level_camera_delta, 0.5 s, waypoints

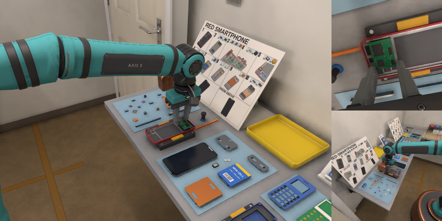R 52 550 750, -4 100 8, -86 0 -51, 32. Camera 594, 0 57 82, 100 0 0

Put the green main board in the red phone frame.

R499512502500500500497
